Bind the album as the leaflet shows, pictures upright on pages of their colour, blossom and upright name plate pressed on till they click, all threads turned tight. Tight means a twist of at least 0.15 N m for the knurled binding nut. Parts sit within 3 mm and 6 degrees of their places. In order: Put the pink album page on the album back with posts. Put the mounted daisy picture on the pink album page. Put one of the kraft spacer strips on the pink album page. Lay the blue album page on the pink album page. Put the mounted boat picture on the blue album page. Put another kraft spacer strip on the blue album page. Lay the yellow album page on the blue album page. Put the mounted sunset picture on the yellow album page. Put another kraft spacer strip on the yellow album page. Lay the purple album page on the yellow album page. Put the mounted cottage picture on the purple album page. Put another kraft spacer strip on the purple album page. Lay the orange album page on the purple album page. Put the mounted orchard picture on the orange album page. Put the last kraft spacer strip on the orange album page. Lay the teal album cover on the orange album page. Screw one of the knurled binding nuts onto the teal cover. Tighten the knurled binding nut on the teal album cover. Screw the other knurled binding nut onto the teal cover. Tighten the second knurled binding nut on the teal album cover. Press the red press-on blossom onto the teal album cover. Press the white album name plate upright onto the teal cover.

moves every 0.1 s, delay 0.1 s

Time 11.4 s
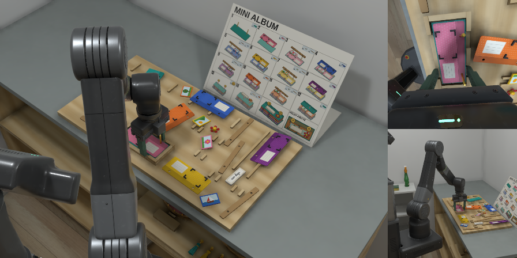C547 R469783489500600500564500577069e456652434

hold
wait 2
R500497499
R500494499
R501488499
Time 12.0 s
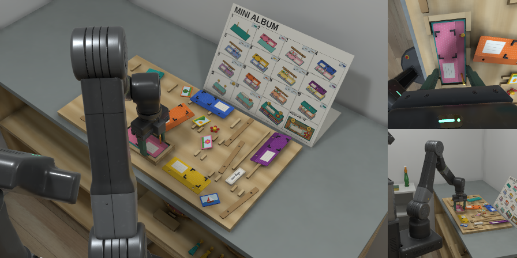C547 R469783489500600499564500577067e456651433

R503484500500499500500
R512487501500494500500
R523493502501487501491
R539498504501479501500
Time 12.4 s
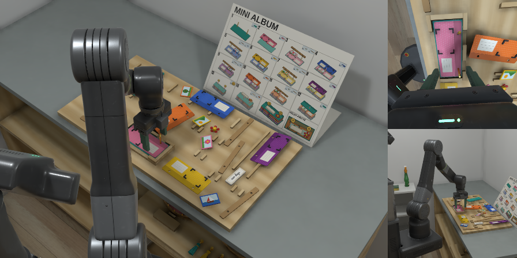C547 R473778489500600500559500581067e457650430

R552501506500473501500
R559504508500470501500
R558506508501469501500
R549505506501474501500
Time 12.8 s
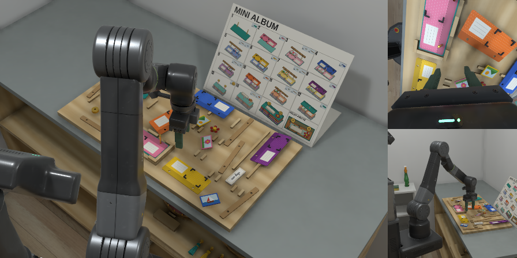C547 R498779492497600500517501598058e470653435

R538504504501480500500
R522502502501488500500
R509501500501495499500
R502500500500498499500
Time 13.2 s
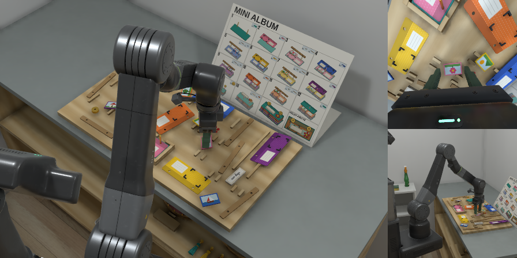C547 R509780494496600501498499600058e476656438

hold
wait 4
R499499499
hold
R499500499
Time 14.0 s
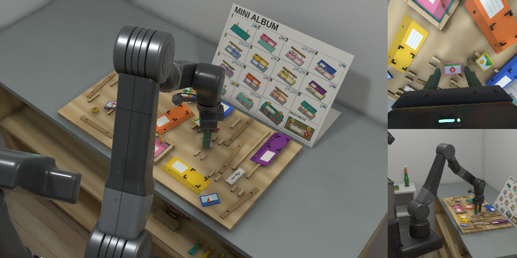C547 R509780494497600500497500600058e476656438

hold
hold
R500502499
R500506499
R499508500
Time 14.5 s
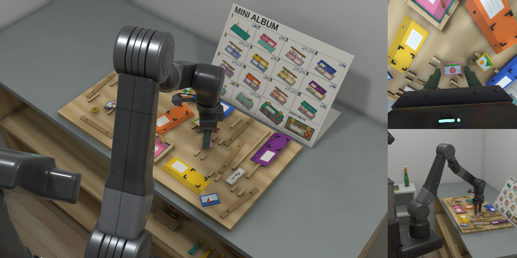C547 R509781494497600500497500600058e476656439

R499508500
R500506499
R500504499
hold
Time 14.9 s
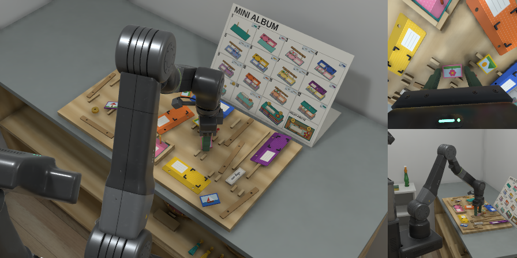C547 R509785494497600500497500600058e477658441

hold
R500500499500500501487
hold
R500499499500500500500
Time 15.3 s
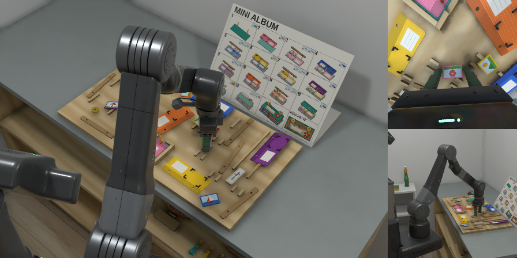C547 R508785494496600500497500600058e477658441

hold
hold
hold
hold
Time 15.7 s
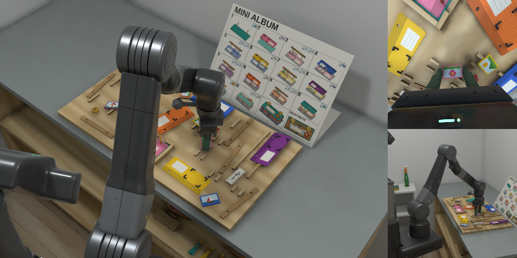C547 R508785494496600500497500600049e477658441

R500500500500500500495
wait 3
R499494499
R496486499500499500500
R487472500500494501500
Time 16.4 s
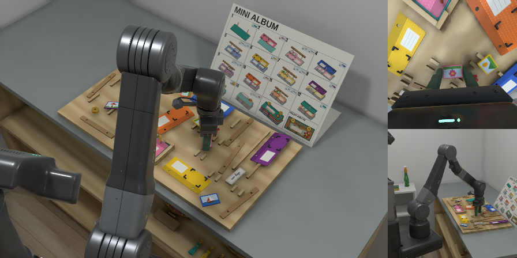C547 R508784494496600500497500600049e477658441

R476461501500489502500
R460461501501482503500
R446469502501476504500
R438482502501472504500
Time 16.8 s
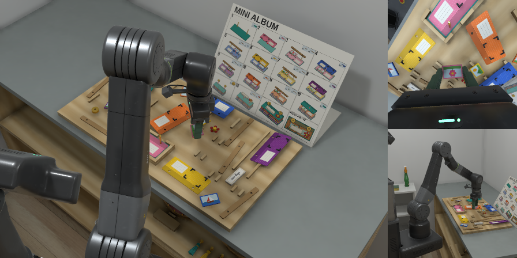C547 R498770495494600500481499598049e470651432

R436493502501471505500
R437499502502471506500
R440500503502472505500
R450500502502477504500
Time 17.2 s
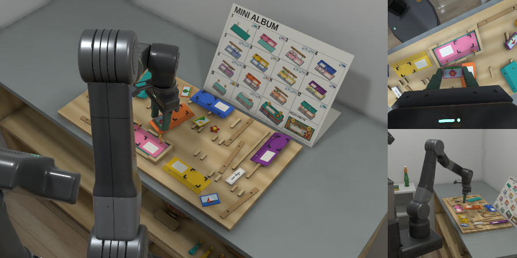C547 R472766496488599498443495582049e460649428

R464502501502484504500
R480509500501491503500
R493517500
R498524500
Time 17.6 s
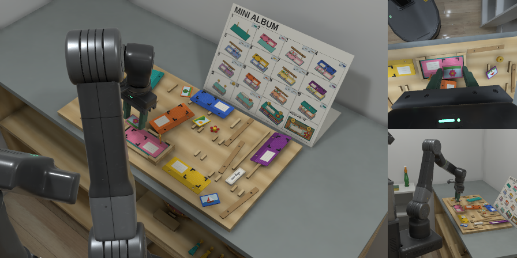C547 R456767497484599497424490564049e455649429

R500525499
R500519499
R501511499501500500500
hold
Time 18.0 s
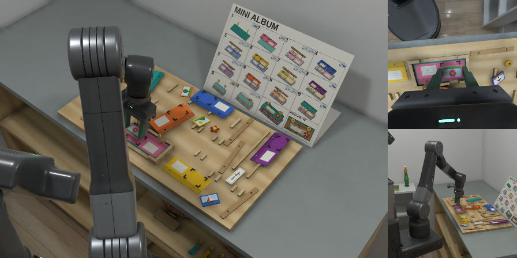C547 R455777497484599497424490564049e454653436

hold
R500499499
hold
R500500499
R501502499501500500500
R501505499502500500500
